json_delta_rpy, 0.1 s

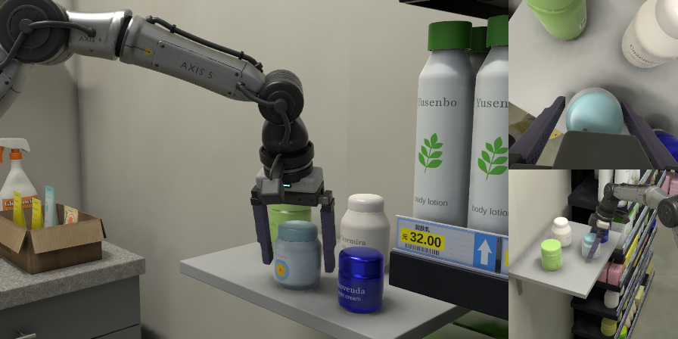R 431 -247 36, 29 14 -95, 43 -90 0, 80. Camera -110 -755 266, 66 73 -14, 74 -67 0

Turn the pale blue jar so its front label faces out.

{"arm": {"position": {"x": -1.4, "y": -0.8, "z": 4.9}}}
